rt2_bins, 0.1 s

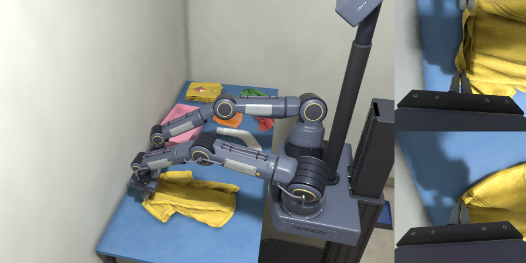R 689 -39 32, 10 7 -99, -100 0 -10, 3. L 689 107 31, 10 -10 -99, -100 0 -10, 4. Base. Camera 163 1032 1159, 23 -76 -60, -96 -27 -3

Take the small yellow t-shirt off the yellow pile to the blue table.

0 128 128 128 128 128 128 198 128 128 128 128 128 128 191 128 128 128
